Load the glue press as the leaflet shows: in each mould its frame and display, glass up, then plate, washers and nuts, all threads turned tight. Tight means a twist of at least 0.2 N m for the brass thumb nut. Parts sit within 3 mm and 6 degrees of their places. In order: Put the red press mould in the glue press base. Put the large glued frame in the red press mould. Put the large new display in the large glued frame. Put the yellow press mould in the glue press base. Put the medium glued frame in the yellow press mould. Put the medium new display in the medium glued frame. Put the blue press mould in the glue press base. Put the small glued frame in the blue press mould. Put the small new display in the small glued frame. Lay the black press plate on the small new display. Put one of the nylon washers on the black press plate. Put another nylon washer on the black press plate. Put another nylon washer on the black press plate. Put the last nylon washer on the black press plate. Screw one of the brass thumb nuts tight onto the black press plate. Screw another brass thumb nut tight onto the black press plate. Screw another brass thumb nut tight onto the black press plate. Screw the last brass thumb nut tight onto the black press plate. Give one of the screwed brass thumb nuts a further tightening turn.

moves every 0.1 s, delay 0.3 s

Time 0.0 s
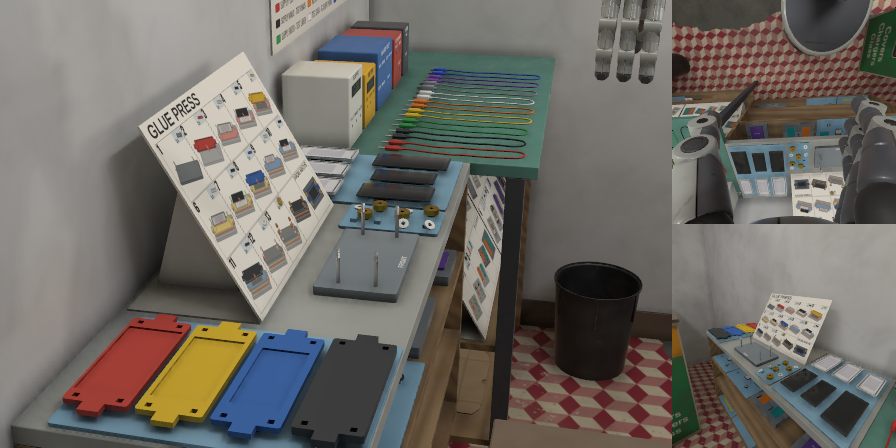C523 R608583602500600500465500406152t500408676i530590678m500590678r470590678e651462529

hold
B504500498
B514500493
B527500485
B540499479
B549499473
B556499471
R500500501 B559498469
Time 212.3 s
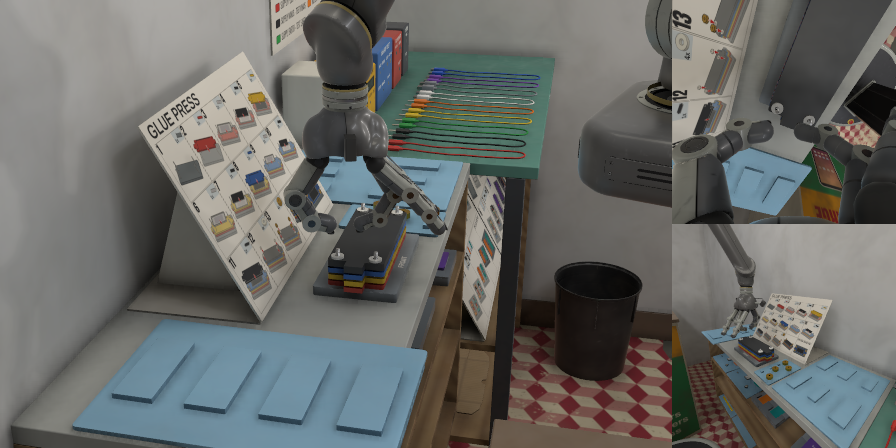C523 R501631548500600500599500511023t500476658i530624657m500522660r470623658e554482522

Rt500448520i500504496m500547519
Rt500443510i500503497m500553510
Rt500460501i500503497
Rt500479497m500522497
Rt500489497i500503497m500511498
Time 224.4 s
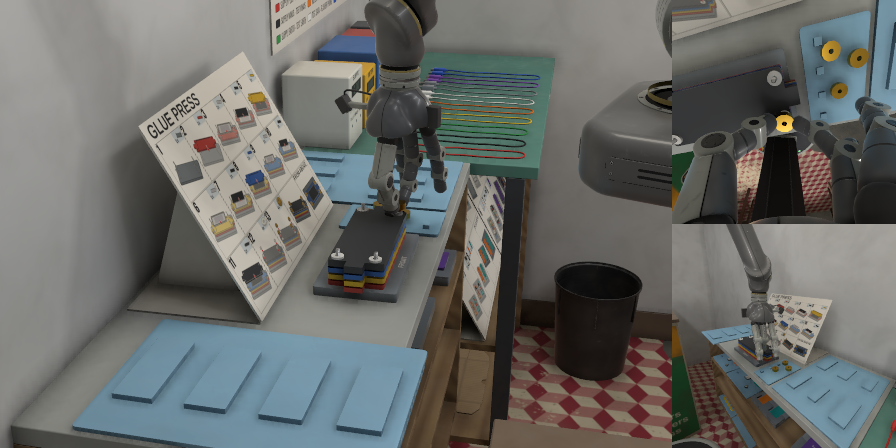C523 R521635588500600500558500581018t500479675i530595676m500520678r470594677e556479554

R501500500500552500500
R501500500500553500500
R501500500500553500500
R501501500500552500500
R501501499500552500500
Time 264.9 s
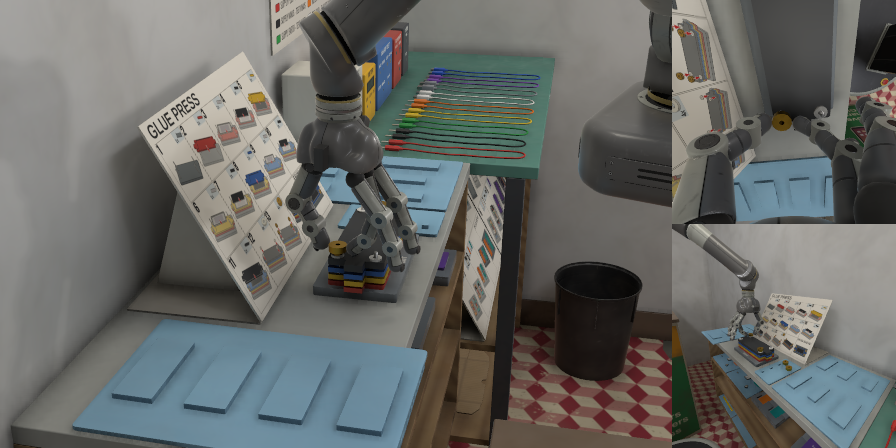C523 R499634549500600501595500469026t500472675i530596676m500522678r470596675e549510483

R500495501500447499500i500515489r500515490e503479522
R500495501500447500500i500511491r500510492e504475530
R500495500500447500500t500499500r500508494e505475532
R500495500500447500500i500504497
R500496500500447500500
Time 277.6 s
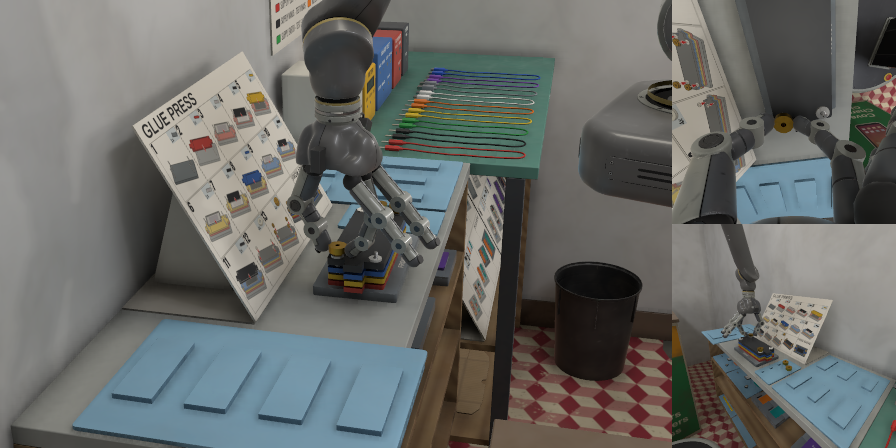C523 R498635549500600501587500450021t500476676i530625657m500521677r470624657e552483558

R500499500500553501500t500520492i500492506r500492506
R500499500500553501500i500492506m500471487r500492506
R500499500500553500500i500492505r500492505
R500499500500553500500i500492505r500492505
R500499500500552500500i500492504
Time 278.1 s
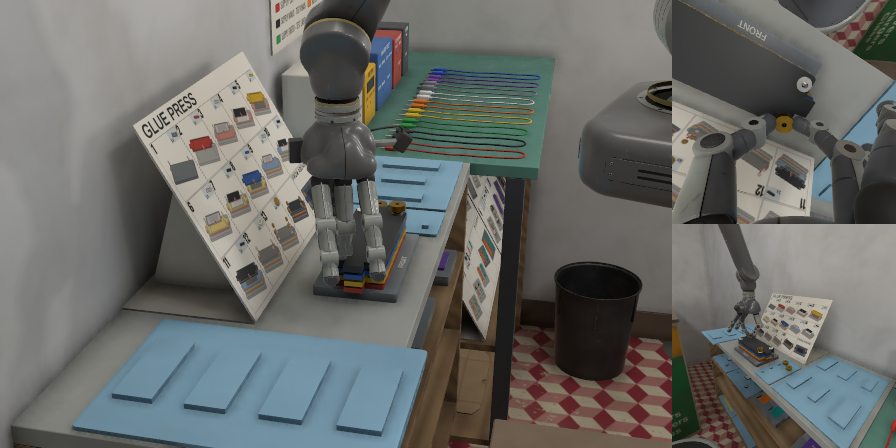C523 R498635549500600500508500400018t500479675i530613666m500520677r470613666e551483548

R500499500500552500500i500492504r500494504e498501476
R500499500500553500500
R500499500501553500500i500493503r500497502
R500499500501552500500r500500499
R500499500500552501500
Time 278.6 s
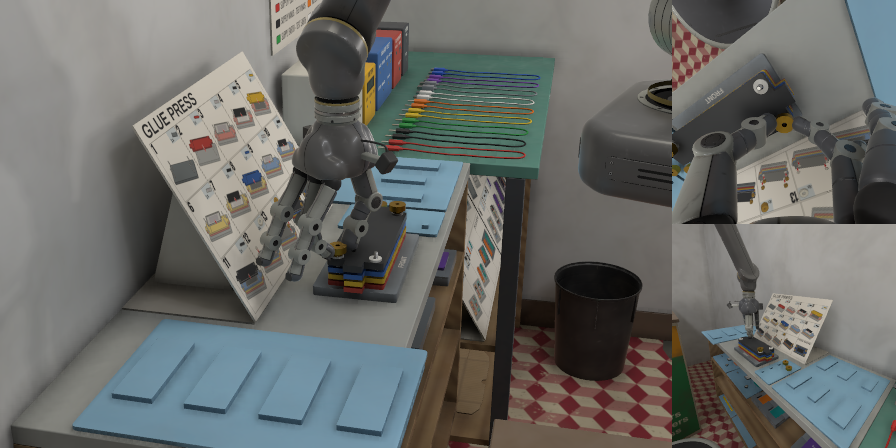C523 R498635549500600500418500443018t500479675i530601673m500520677r470603673e550483537

R500499501500553501500r500500499
R500499501500553500500r500496502
R500499500500553500500r500494503e499508474
R501499500500552500500
R501499501500552500500
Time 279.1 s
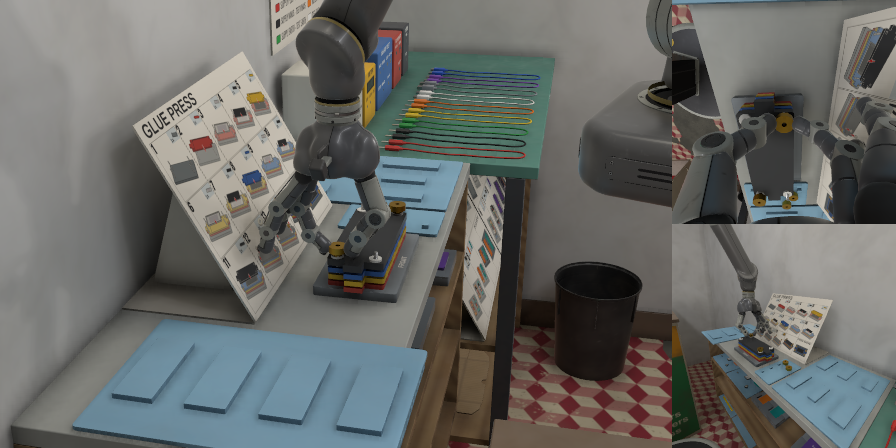C523 R498635549500600500409500542018t500479675i530595676m500520677r470601673e550485525

R501500501500553500500
R501499500500553500500e499512471
R501499500500553500500
R501500500501553500500
R501499500500553500500
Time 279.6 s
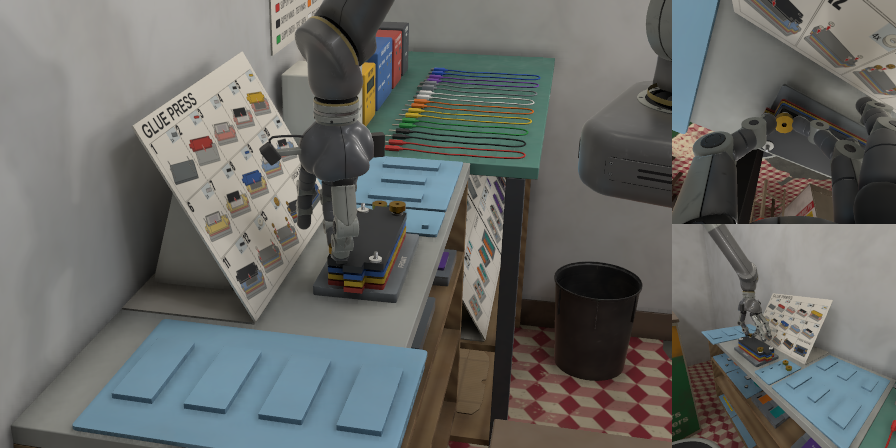C523 R498635549500600500490500600018t500479675i530595676m500520677r470596676e549490512

R501499500500552501500
R501500500500552500500
R501499500500553500500
R501499500500553500500e501524473
R501500500500553500500
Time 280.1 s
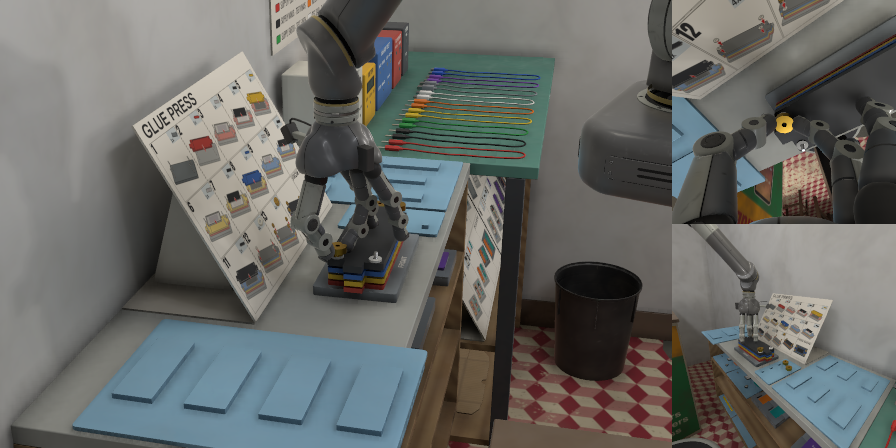C523 R498635549500600500581500559018t500479675i530595676m500520677r470596676e548499496

R501500500500553500500
R501499499500553500500
R501499499500553500500
R501500499500551501500
R501500499500542501500
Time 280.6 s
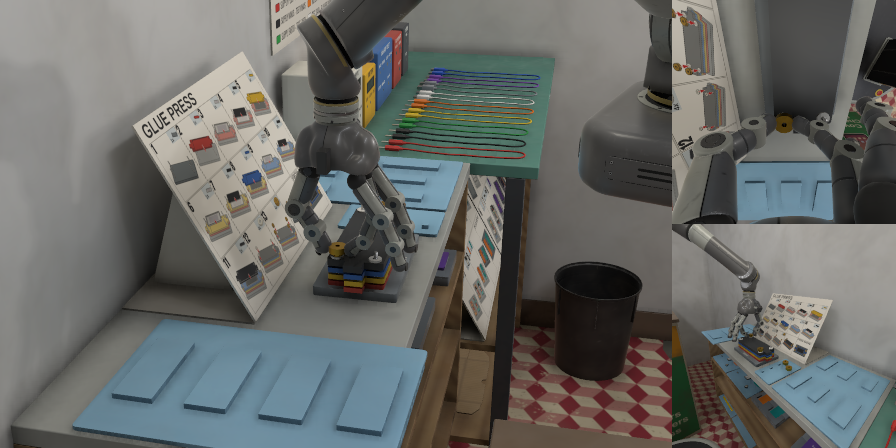C523 R498636549500600500592500460018t500479675i530595676m500520677r470596676e548512483

R500499499500531500500
R500499500500517499500
hold
hold
Rt500515494m500478491r500499500
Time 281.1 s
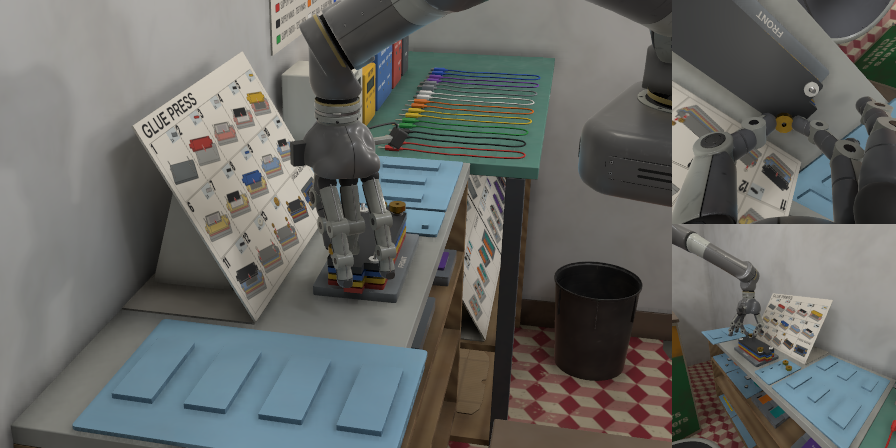C523 R498636549500600501536501407018t500478675i530595676m500519677r470596676e548525474

R500498499500498500500t500505498m500492497
R500499499500487500500t500499500m500501500r500501500
R500499500500474500500t500498500m500502500r500501500
R500498500500460500500t500497500m500503500
R501497500500450500500
R501496500500447500500e502474516
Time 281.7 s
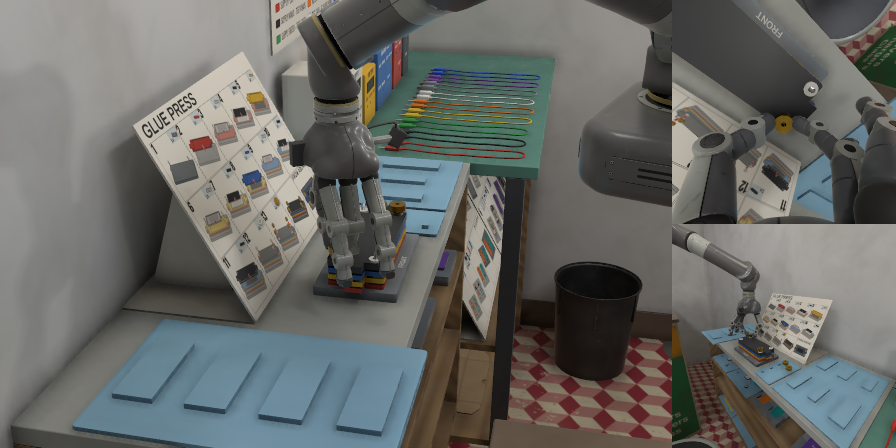C523 R498635549500600500542500409020t500477676i530595676m500520677r470595676e548524475

R500495500500447500500
R500494500500447500500i500508496r500508496
R500493501500447500500t500499500i500519490m500501500r500517490
R501493501500447500500i500520488m500502501r500520487
R500493500500447500500i500518488r500516489
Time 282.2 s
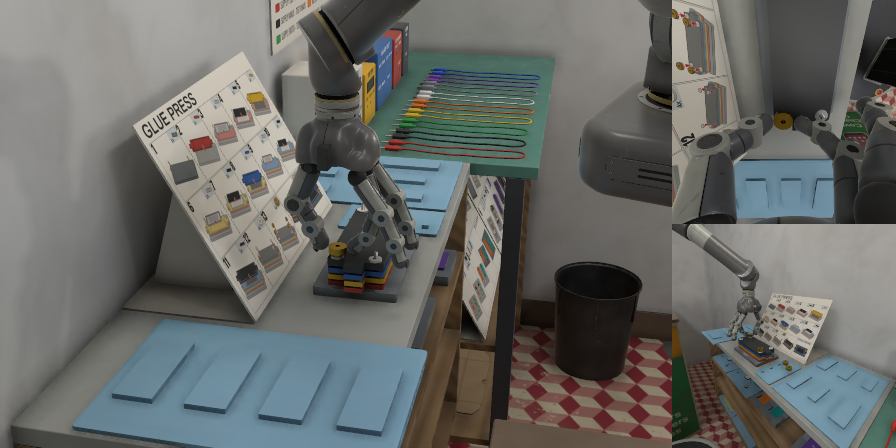C523 R498634549500600500598500479026t500474676i530595676m500523677r470596676e549510484

R500492500500447500500t500499500i500512491r500513491
R500492500500447499500i500508493r500509493
R501493500500447499500i500504496
R500494500500447500500
R500495500500447500500e505485523
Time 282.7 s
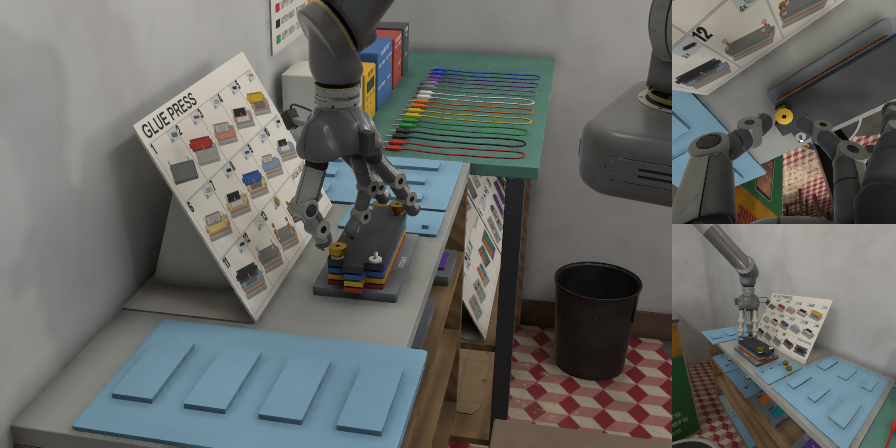C523 R498630549500600500567500575028t500473676i530620661m500525678r470619662e551494498

R500496501500448500500r500501499
R500497500500448499500i500501500
R500498500500447499500
R500499500500447500500
R501501501500447500500
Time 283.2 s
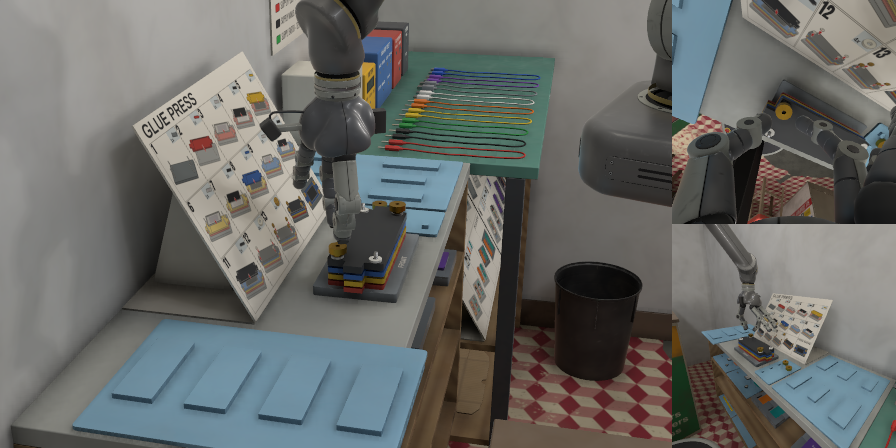C523 R498627549500600501469499595029t500473676i530624657m500525678r470624657e554484513

R501502501500447499500e500496519
R500503500500448499500
R500505500500448500500
R500506500500447500500
R500506501500447499500
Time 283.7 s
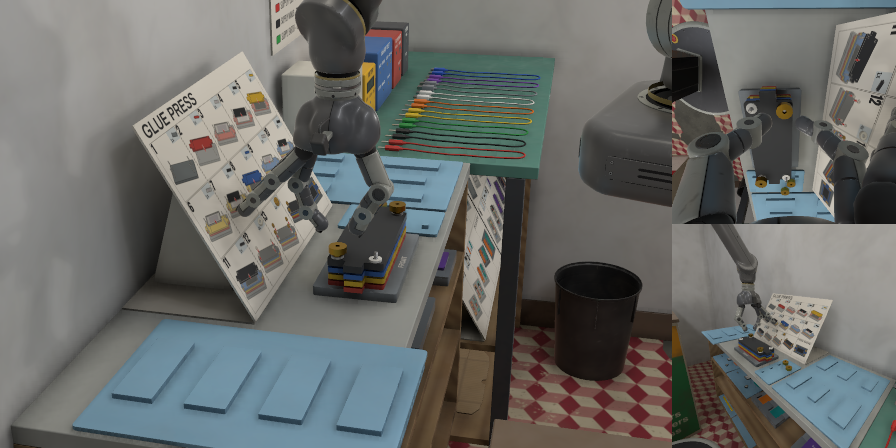C523 R498627549500600501402500520029t500473676i530625657m500525678r470625657e555480526

R500506500500447499500
R500507500500447500500e497502518
R501507501500448500500e496503517
R501507500500447499500e496503519
R500507500500447499500e497504520
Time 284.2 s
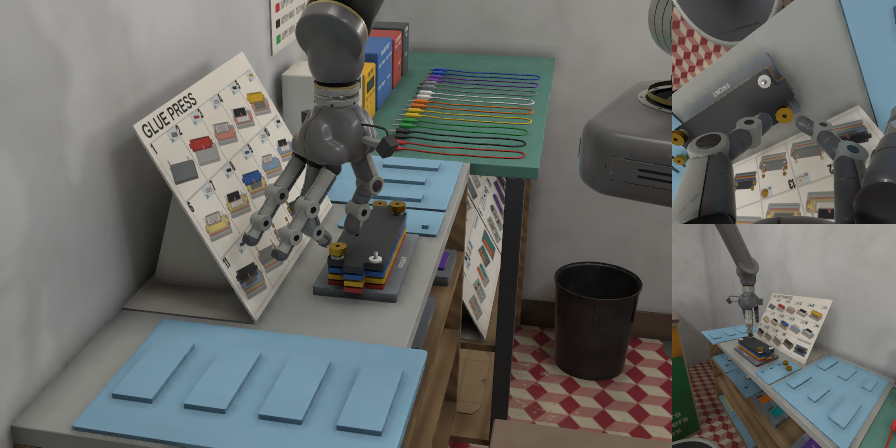C523 R498630549500600501433501425029t500473676i530625657m500525678r470625657e554480538

R499506500499448500500e498504519
R500504500499447500500e498503519
R500503501500447500500
R500503501500449500500
R500502500500457500500
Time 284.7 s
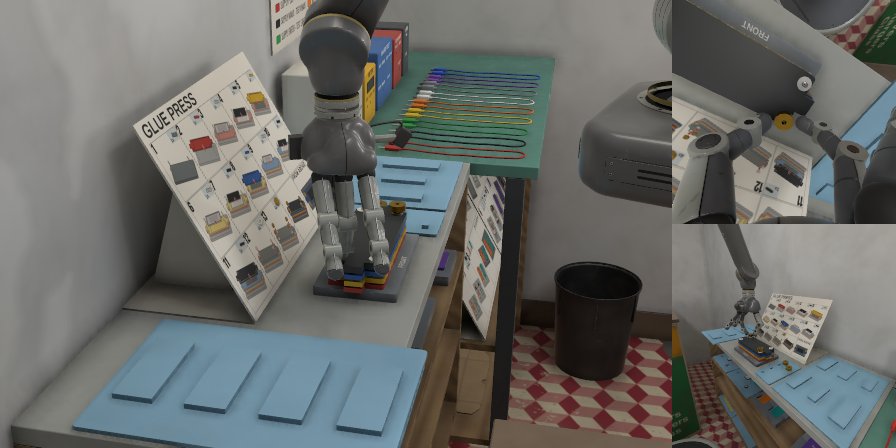C523 R498634549500600501530501405029t500473676i530625657m500525678r470625657e552482548

R500501500500469500500
R500500500500484500500
hold
hold
R501500499500502500500t500504500m500495500
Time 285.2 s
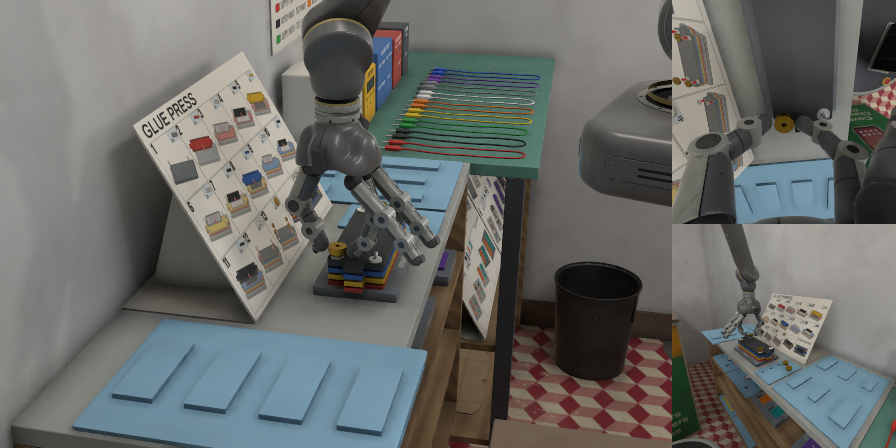C523 R498635549500600500593500463029t500473676i530625657m500525678r470625657e552483557

R501500499500502500500t500505500
R500500500500502500500m500494500
R500500501500505500500t500501500m500495500
R500500500500515500500t500507498i500498502m500488496r500497503
R500500500500526500500t500514495i500495505m500477490r500493506
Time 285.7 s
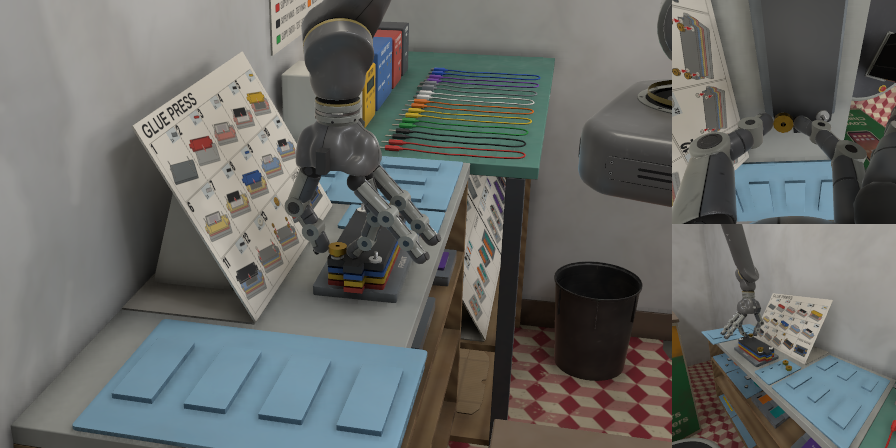C523 R498635549500600500594501465023t500475676i530625657m500522678r470625657e552483558

R500500500500539500500t500520492i500492507m500470485r500493506
R500499500500550500500i500492507m500471486r500492506
R500499501500553500500t500520492i500492506m500470486r500492506e499498478
R500499501500553501500t500521492i500492506r500492506
R500499500500554501500i500493505r500492505
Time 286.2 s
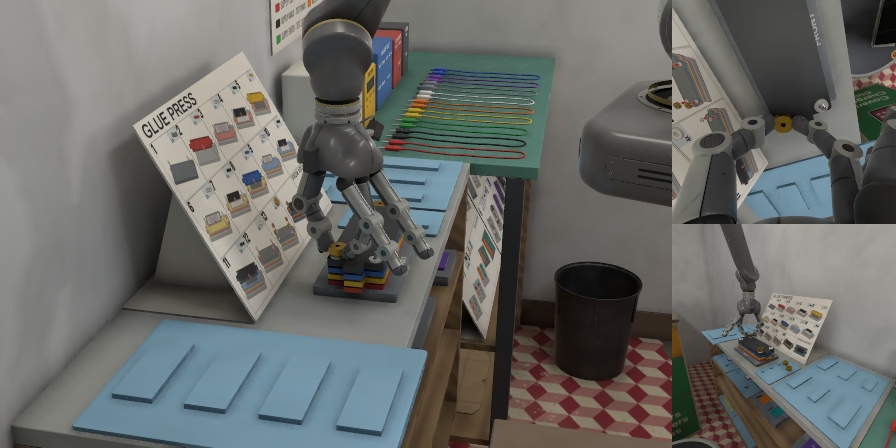C523 R498636549500600500572500431018t500477676i530620661m500519678r470619662e551483554

R500499501500554500500t500520492i500493505r500492505
R500499500500553500500i500496503r500492505
R500499500500553500500t500519493i500498501r500492505
R500499500500553500500e498502476
R500499500501553500500t500518493i500501499m500471487r500496502
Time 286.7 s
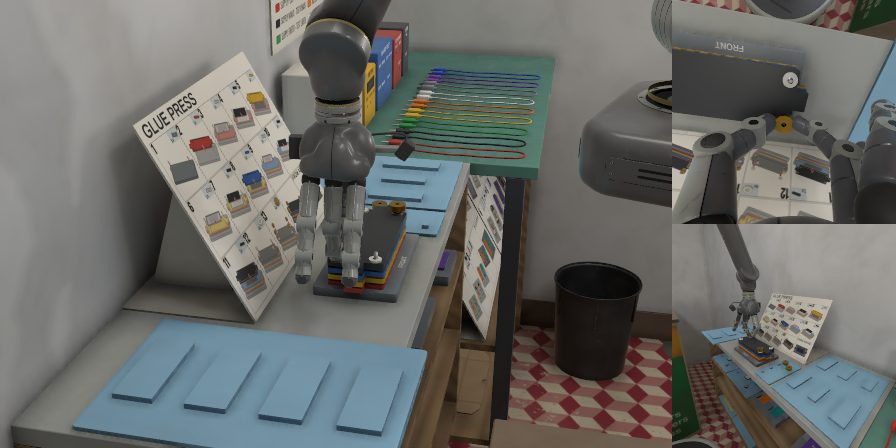C523 R498636549500600500475500403018t500478675i530609670m500519678r470607670e551483543

R501499500501553500500
R501499501500553500500t500517493m500472488r500498501
R501500501500553500500m500473488r500498501
R501500500500553500500
R501499500500553501500t500516493m500474488e500507474
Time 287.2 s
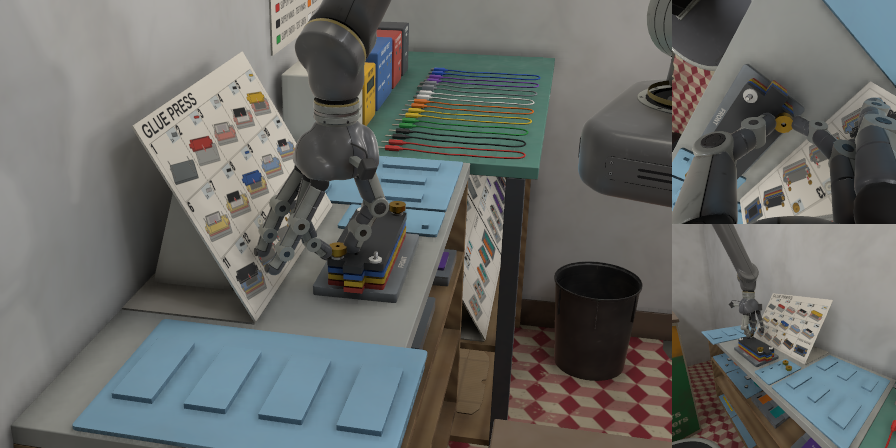C523 R498636549500600501404500473018t500478676i530603674m500519678r470599675e550484530

R501499500500553500500
R501499500500553500500
R501500500500552500500
R501499500500543500500
R501499500500531500500t500517493m500472487r500499500
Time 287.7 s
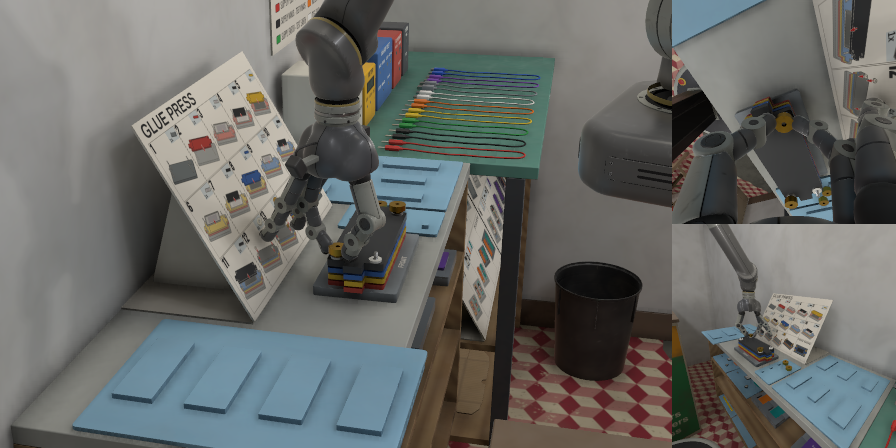C523 R498636549500600500428500570018t500478675i530603674m500520678r470597676e549487517

R501499500500517500500
hold
Rr500498500
hold
R501499500500502500500
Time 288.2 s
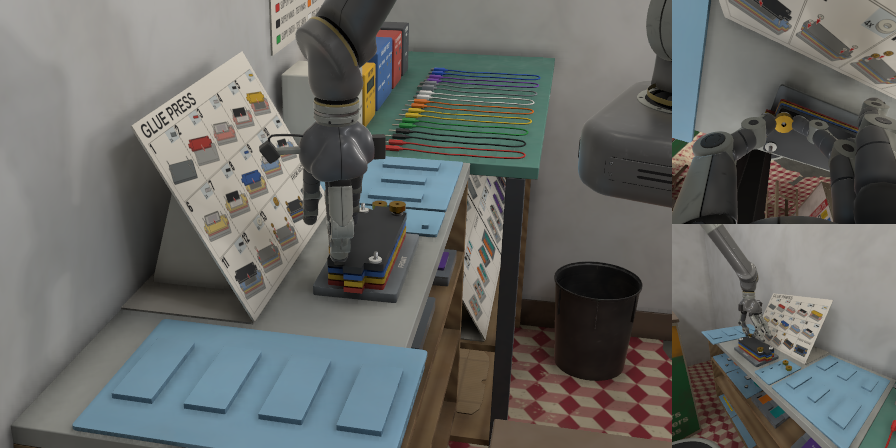C523 R498636549500600500491500600018t500478675i530603674m500519678r470596676e548491508

R501499500500512500500
R501499500500525500500
R501499500500539500500e500513478
R501499500500547500500
R501499500500543501500
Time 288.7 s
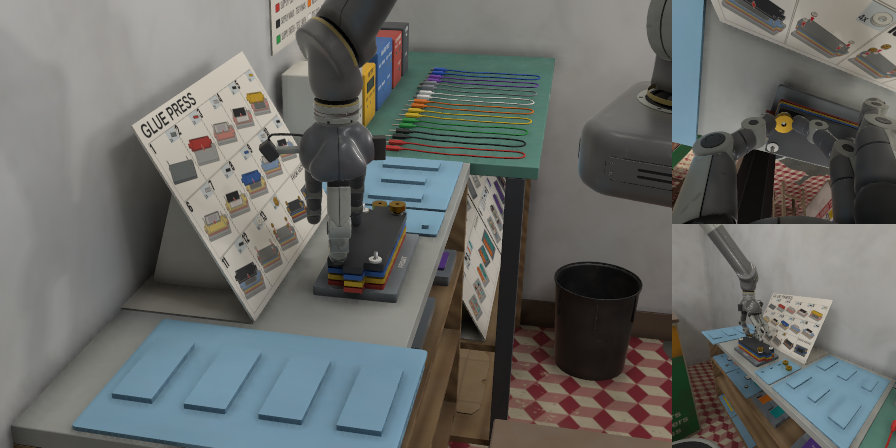C523 R498636549500600501499499600018t500478675i530603674m500519678r470594676e548492507

R501499500500532501500
R501499500500517500500
R501499499500505500500
R501499500500501500500
hold
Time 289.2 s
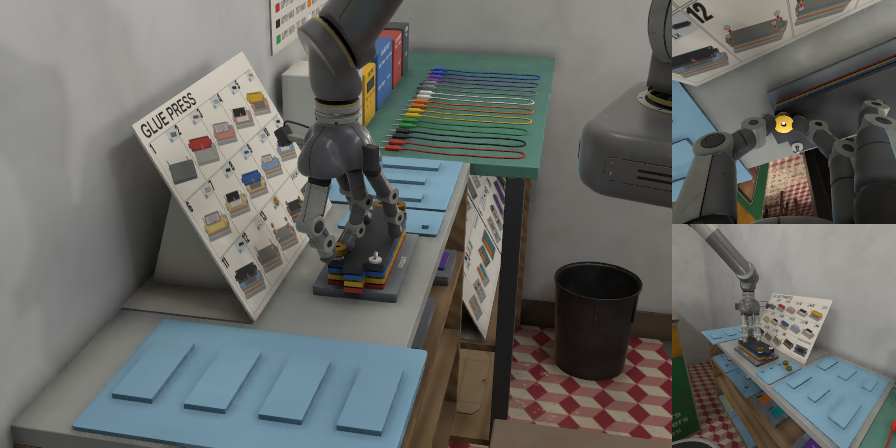C523 R498636549500600501567500574018t500478675i530603674m500519678r470594676e548499496

R501499500500502500500
R501499500500512500500
R501499500500525500500
R501499499500539500500
R501499499499547501500e500522477
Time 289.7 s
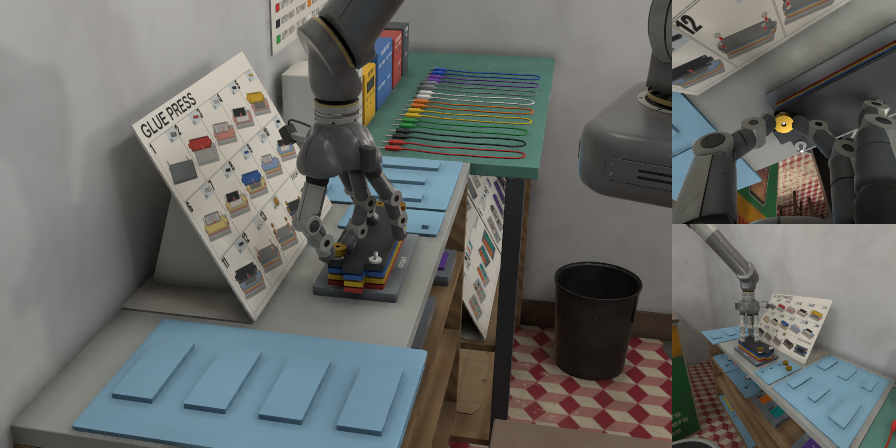C523 R498636549500600501572499570018t500478675i530603674m500519678r470594676e548500495

R501499500500542501500
R500499500500532500500
R500499499500518500500
hold
hold
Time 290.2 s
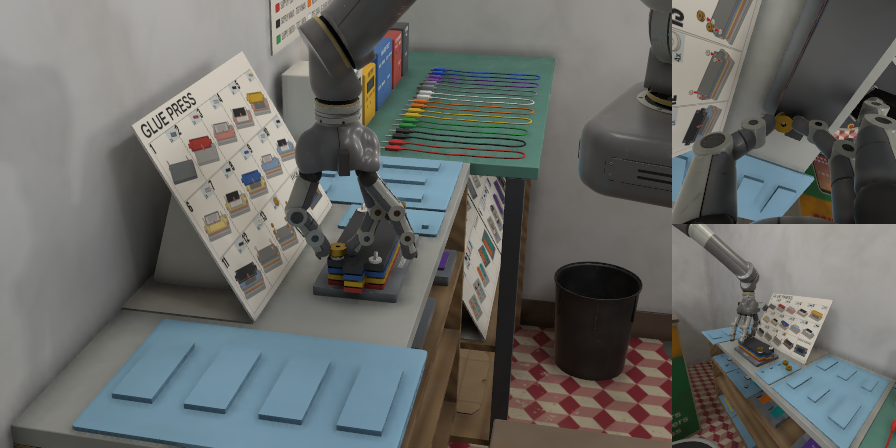C523 R498636549500600501600500507018t500478675i530603674m500519678r470594676e548509485

R500499500500512500500
R500499500500527500500
R500499499500539501500
R501499500500547501500
R500499500500542500500
